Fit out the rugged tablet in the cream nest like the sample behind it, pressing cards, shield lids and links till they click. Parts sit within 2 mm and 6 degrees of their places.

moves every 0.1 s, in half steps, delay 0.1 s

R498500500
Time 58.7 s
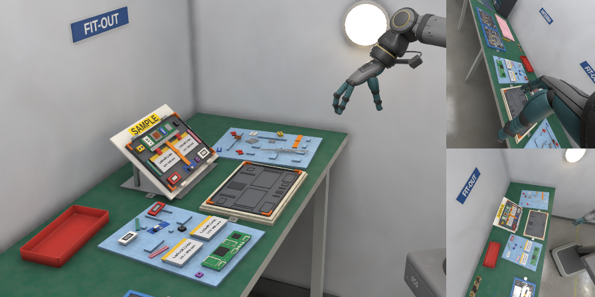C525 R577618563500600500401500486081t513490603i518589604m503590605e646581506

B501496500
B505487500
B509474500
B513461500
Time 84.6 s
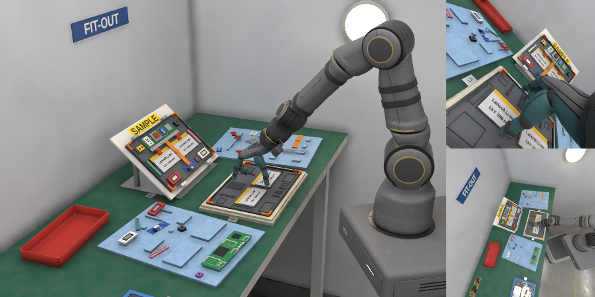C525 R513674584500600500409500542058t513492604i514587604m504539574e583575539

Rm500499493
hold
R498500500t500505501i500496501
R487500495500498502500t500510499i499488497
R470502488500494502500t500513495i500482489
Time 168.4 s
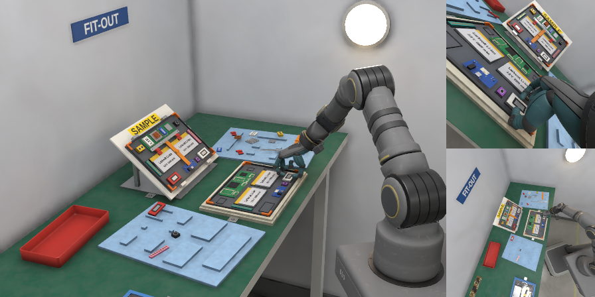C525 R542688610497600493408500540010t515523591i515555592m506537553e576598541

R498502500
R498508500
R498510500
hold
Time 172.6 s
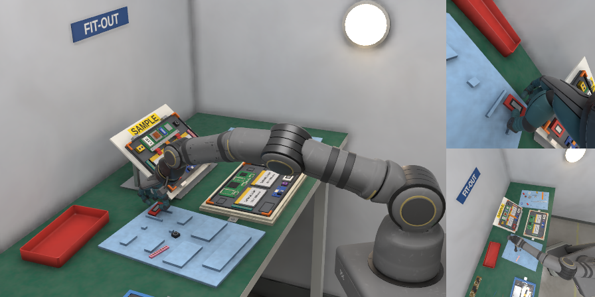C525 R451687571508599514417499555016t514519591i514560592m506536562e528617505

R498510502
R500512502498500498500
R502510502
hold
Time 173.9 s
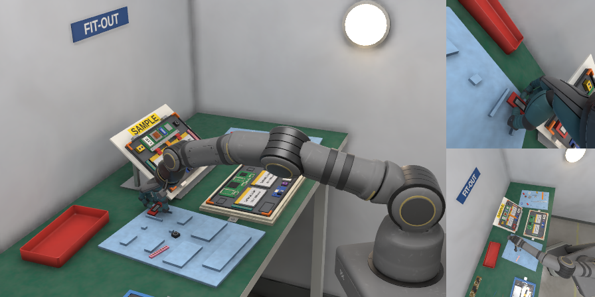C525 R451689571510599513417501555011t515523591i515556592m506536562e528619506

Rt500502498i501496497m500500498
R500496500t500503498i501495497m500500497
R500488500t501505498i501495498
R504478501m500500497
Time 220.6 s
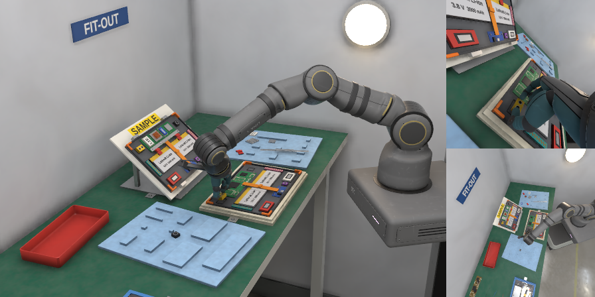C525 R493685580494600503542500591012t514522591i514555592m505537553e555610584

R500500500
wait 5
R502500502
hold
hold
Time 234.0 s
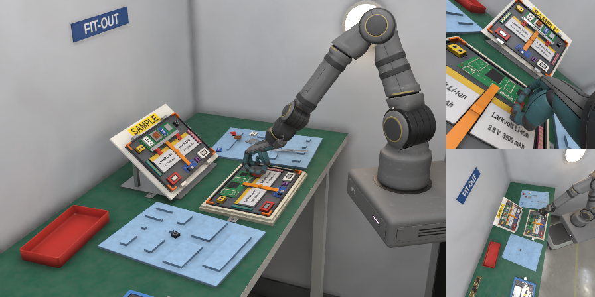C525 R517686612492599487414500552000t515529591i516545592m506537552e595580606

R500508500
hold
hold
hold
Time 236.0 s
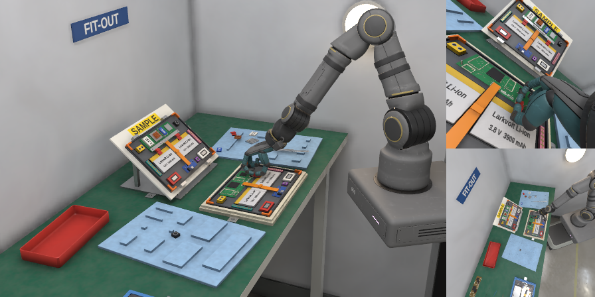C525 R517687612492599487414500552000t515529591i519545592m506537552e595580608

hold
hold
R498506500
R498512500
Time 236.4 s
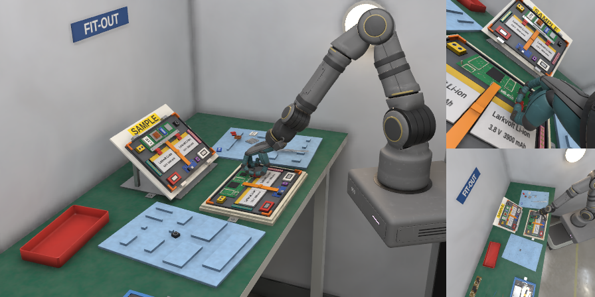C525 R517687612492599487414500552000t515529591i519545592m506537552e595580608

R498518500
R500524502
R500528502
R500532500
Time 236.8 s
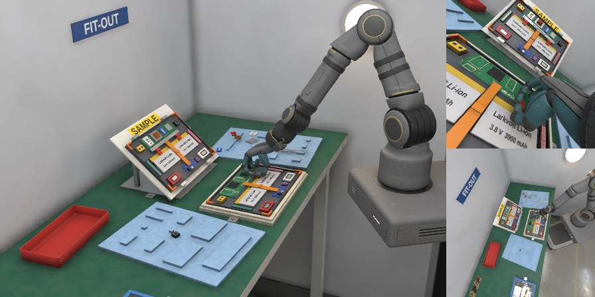C525 R517687612492599487414499552000t515529589i519545591m506537552e594581609

R500532500
hold
R500522500
R500510500
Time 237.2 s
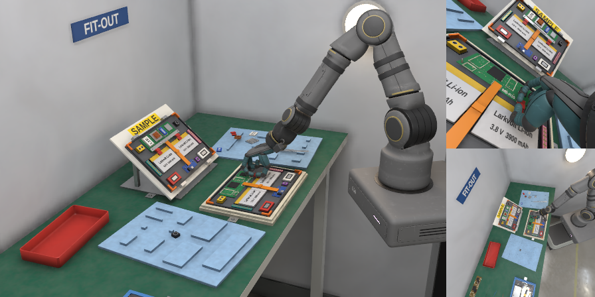C525 R517688612491599487414499552000t515529588i519545590m506537552e594582610

R500502500
R500496500
hold
hold
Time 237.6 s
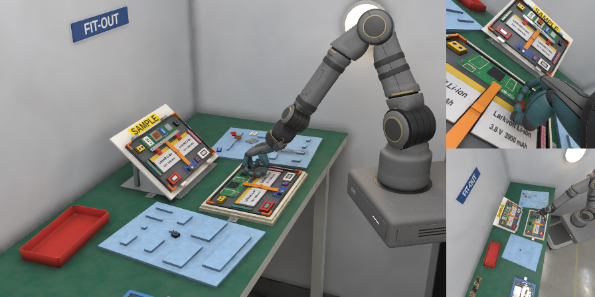C525 R517687612492599487415500552000t515529590i519545592m506537552e594581608

hold
R498500502t501506497i499493496
Rt500502499i499498499
R500500502t500499500i500501500
R500498500t500499500i500502500
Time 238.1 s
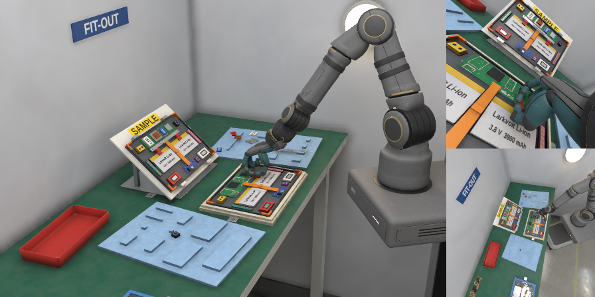C525 R517687612492599487414500552000t515529590i518545592m506537552e595580607

R500494500t500498500i501503500
R498490500t500496500i500505500m500500501
R498490500t500498500i499505500m500499505
Rt499500500i498504500
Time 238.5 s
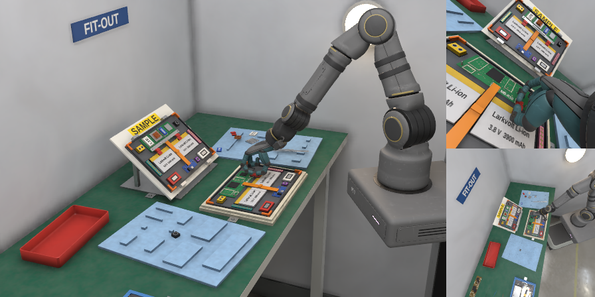C525 R517686612492599487414500552004t515527590i519549592m506537553e595579605

Rt500501500i498502500m500500505
Rm500500505
Ri498500500m500500505
Rt500503500i499497500
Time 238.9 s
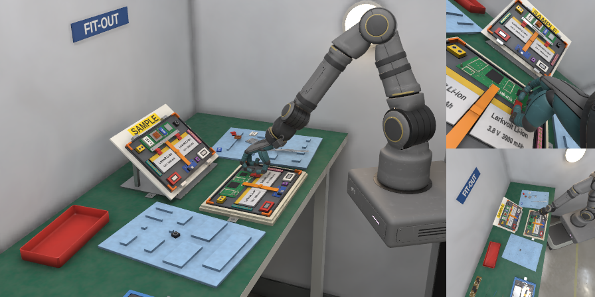C525 R517685612492599487415500552004t515527590i517552592m506537559e595579605

Rt500505500i499495500
Ri500495500
Rt500504500i500495500
Ri501495499
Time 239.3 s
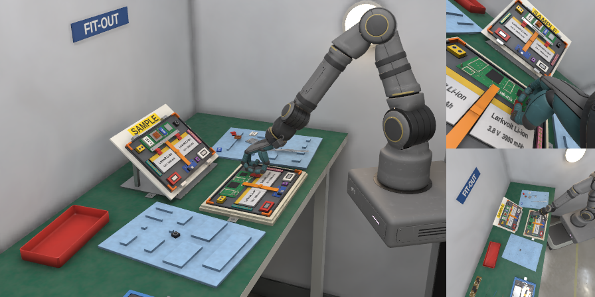C525 R517685612492599487415500552000t515531590i515548592m506536562e595579605

Rt500503500
R500500502502498498500t500503500
R502500502509488496500t500504500i500498500
R502502502514478493500t500501499i500498499e497498493
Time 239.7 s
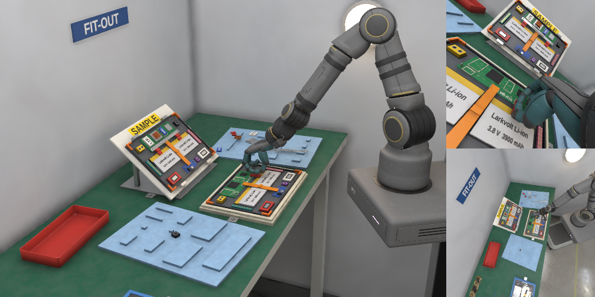C525 R517685612492599487414500552000t515533591i516544591m506536562e595579605

R502504500512482492500t500502498i500497498m500500498
R500506500507490495500m500500497
R500510502
R500516502m500500498
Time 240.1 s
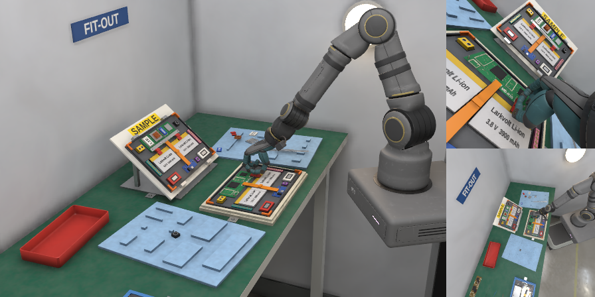C525 R518686613497600493410500543000t515534590i516543591m506537560e594579604

R500518500m500500498
R500524500t501504499i501496499
R500528500t501506498i501494498m500500497
R500530500
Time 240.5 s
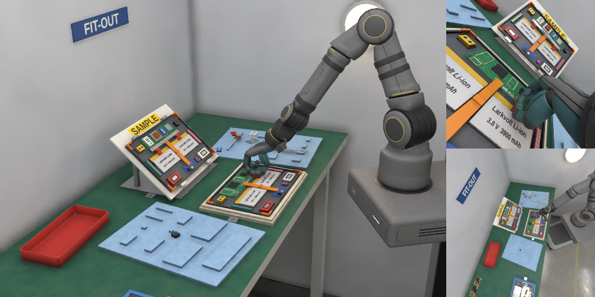C525 R518687613497600494409500542000t515534589i516543590m506537558e594580606

R498532500m500500497
hold
R500522500m500500498
R500512500m500501498
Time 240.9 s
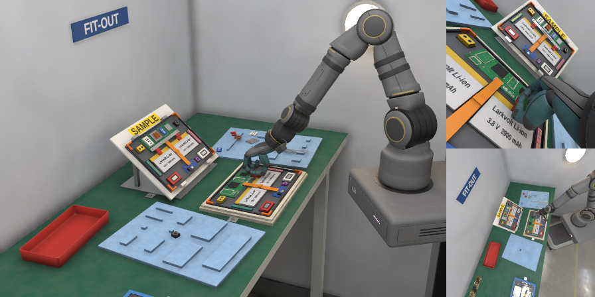C525 R518687613496600494409499542000t515533587i517542588m506537555e593581607

R500504500
R500498500
R500498500
hold
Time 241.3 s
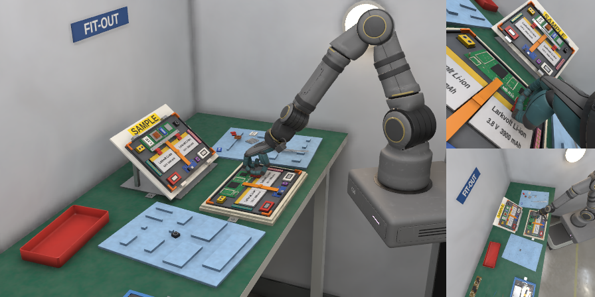C525 R518687613497600494409500542000t515534589i516542590m506538553e594580605

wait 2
R500500500t501504498i501497498
R500498500t500497500i499504500m500498503
Rt499489501i498513501m500498507
R498496500t499486502i498516501m500500506
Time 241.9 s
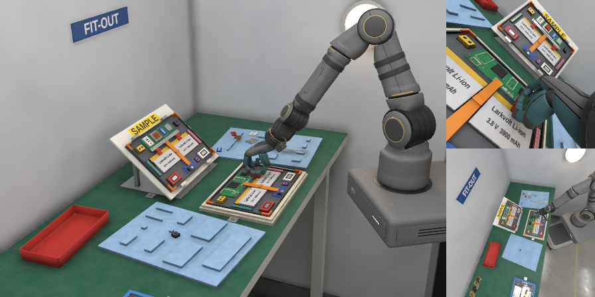C525 R518686613497600494409500543000t515533590i516544591m506536554e594580605

R498490500m499500505
R497482504t500494500i499506500m499501504
R501478516t500498499
R500478531
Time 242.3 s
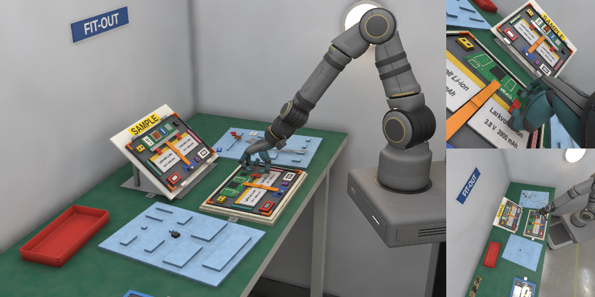C525 R518684613497600494409500543014t514520591i514558592m505536561e595579602

R497484553500502500500
R491492565
R487498573500502500500e476508499
R474500587500502500500e455514493
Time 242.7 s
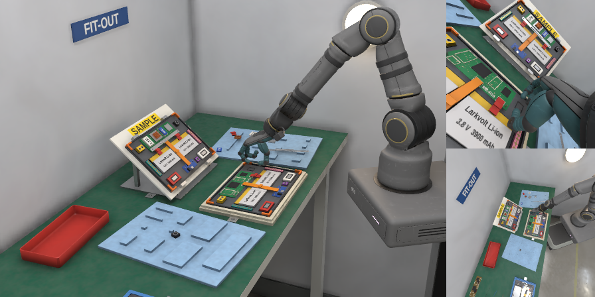C525 R517682622497600494410500543015t514520590i514559592m505537562e595578600

R458498606500504500500
R443498621
R431498629502504500500
R428502622502504500500
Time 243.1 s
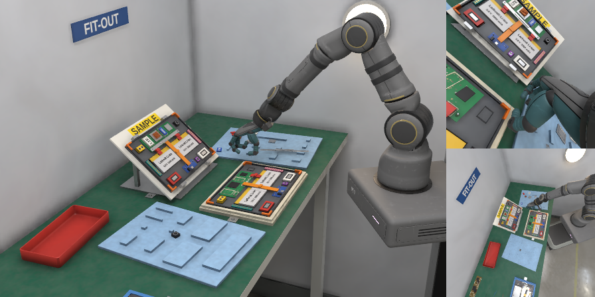C525 R510682641497600493410501544015t514520590i514559592m505537562e585582600

R427506609
R437514589500504500500
R447522571
R461526549
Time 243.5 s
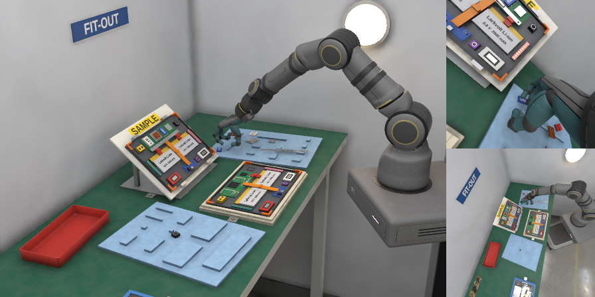C525 R497683660498600493411501546015t514520590i514559592m505537562e572594606

R475524534502502502500
R486518520
R492512511
R495506505
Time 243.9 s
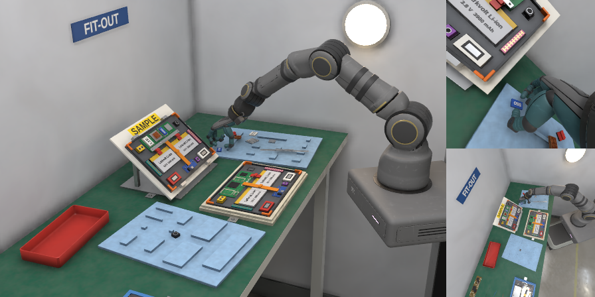C525 R493687665497600494412500547015t514520590i514559592m505537562e567602610

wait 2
R500500500
R498502502
R495506503
R493508505498502500500
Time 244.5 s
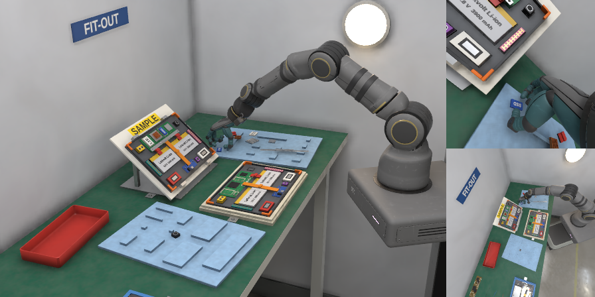C525 R492688666497600494412500547015t514520590i514559592m505537562e566603611

R493510503
R496510501
R498512500
hold
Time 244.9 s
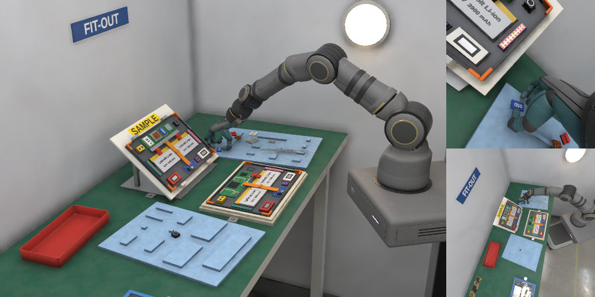C525 R491690667497600493412501548015t514520590i514559592m505537562e565605612

hold
hold
Rt501503500i501497500
Rt501505500i501495500
hold
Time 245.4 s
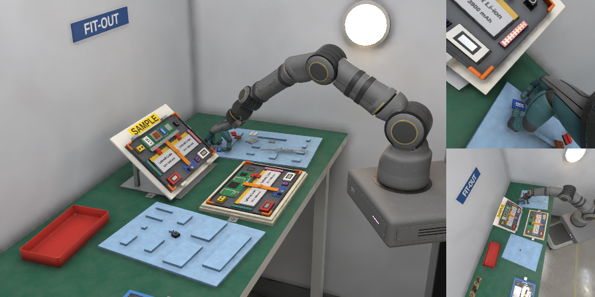C525 R491691667497600493412500548012t514522590i515556591m505537562e565605612

Ri500495500
Rt500502500i500495500
Ri500495500
Rt500498500i500499500
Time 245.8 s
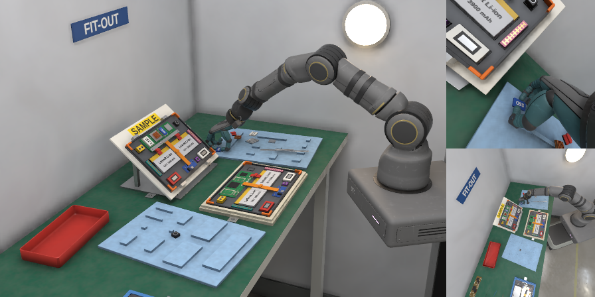C525 R491691667497600493412500548007t515525591i515552592m505537562e565605612

Rt500500499i501498499m500500499
Rt500503498i501496498m500500497
Rt500502499i500497498
R500498500t500504499i500496498m500500497
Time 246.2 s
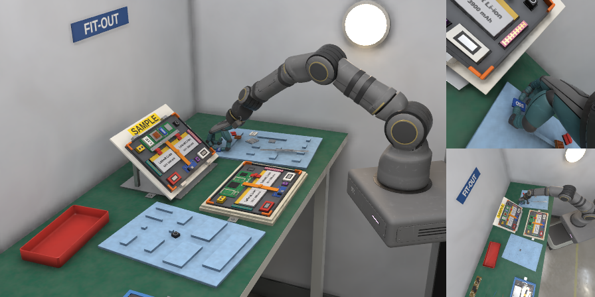C525 R491691667497600493412501548007t515525590i515551591m505537560e565605612

R500488500t500504499i500495498m500500497
R500478498
R506468491500508500500t501505499i501496499m500500497
R512462480500516498500i501495498
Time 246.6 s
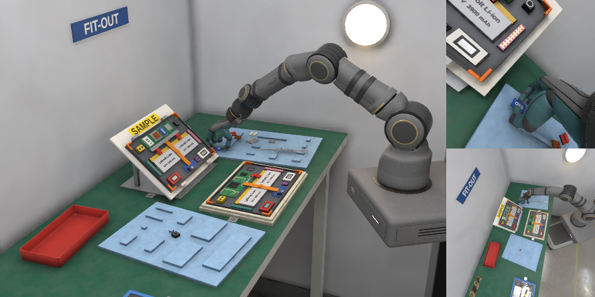C525 R491689666497600493412500548005t515525590i515550591m505537557e565604611

R522462462500532498500m500500498
R532468445500544498500t500506497m501500498
R539480430500556500500
R542492425500562500500
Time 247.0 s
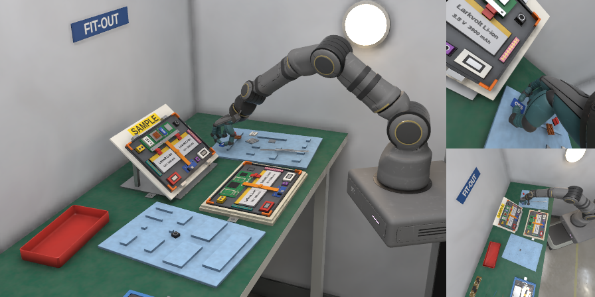C525 R496683659496600494424501565005t515525591i515550591m505537554e566597601

R543498421500564500500m500501499
R539498418500566498500
R535498417502566498500e486560330
R531496417502566498500e495580336
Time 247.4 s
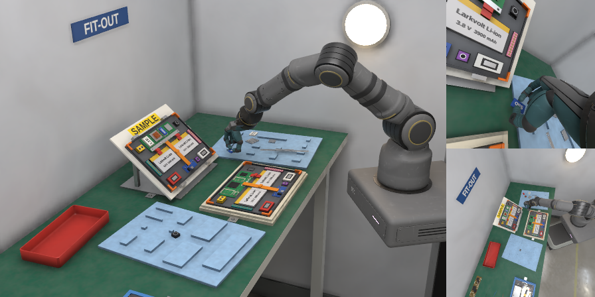C525 R503682645494600495455502589006t515525591i515550591m506538553e564596577

R525496415502566498500
R520496412502566498500
R514498411502566498500
R508498412502564498500
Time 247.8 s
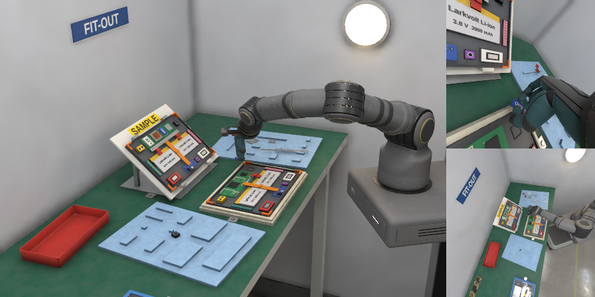C525 R508682630493600499494501600006t515525591i515550592m506538553e564610551

R503500417500560498500
R497502426500552498500
R492510441500542498500
R490516457500532498500
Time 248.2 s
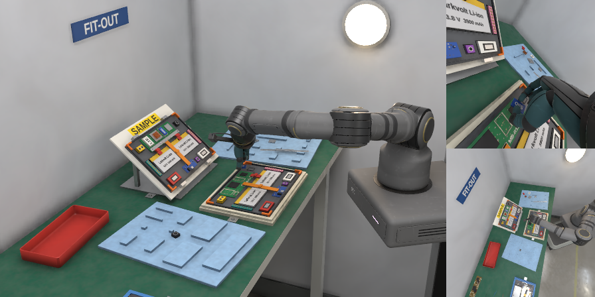C525 R508682616493600502529500596006t515525591i515550592m506538553e567621541

R491520472498522500500
R493518482498514500500
R496514491500508500500
R499508496500504500500
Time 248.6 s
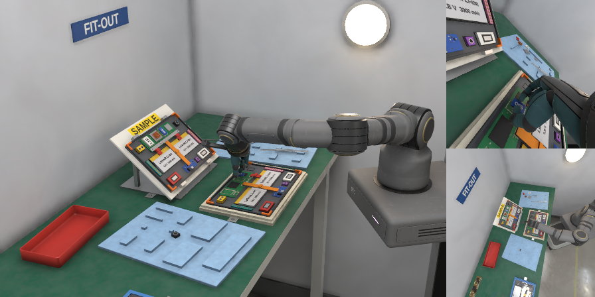C525 R506685610494600503541500591006t515525591i515550592m506538553e565625541

R498504500
R500502500
hold
hold
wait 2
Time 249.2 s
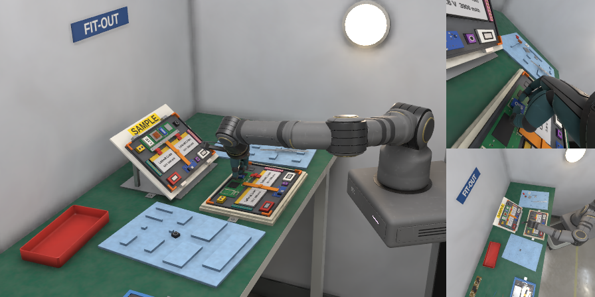C525 R506686610494600503542500591006t515525591i515550592m506538553e565626541

hold
R499500504
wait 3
R500498500500502500500
R500498500500508500500
